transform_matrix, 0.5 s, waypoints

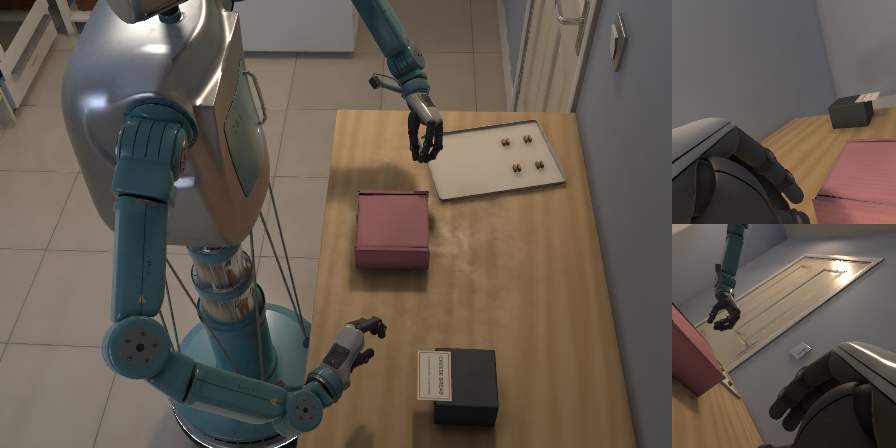R 378 -342 112, 49 52 -70, 27 67 69, 24, tips 15 28 124, 21 66 125, 4 67 125. L 464 145 111, -13 -58 -80, -68 64 -36, 6, tips 15 -36 125, 21 -57 125, 4 -57 126. Base. Camera 430 -1081 1309, -9 65 -76, 100 7 -5
right matrix: -0.826 0.275 0.493 0.378 0.532 0.668 0.520 -0.342 -0.186 0.692 -0.698 0.112; gripper: 0.024; thumb: 0.015 0.028 0.124; index: 0.021 0.066 0.125; middle: 0.004 0.067 0.125
left matrix: -0.723 -0.679 -0.128 0.464 -0.499 0.642 -0.582 0.145 0.477 -0.358 -0.803 0.111; gripper: 0.006; thumb: 0.015 -0.036 0.125; index: 0.021 -0.057 0.125; middle: 0.004 -0.057 0.126
base: 0.000 0.000 0.000

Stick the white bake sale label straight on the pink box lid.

right matrix: -0.788 0.132 0.602 0.392 0.505 0.697 0.509 -0.407 -0.352 0.705 -0.616 0.103; gripper: 0.026; thumb: 0.015 0.026 0.125; index: 0.021 0.068 0.125
left matrix: -0.676 -0.721 -0.154 0.459 -0.513 0.610 -0.604 0.152 0.529 -0.329 -0.782 0.112; index: 0.021 -0.057 0.126; middle: 0.004 -0.057 0.125
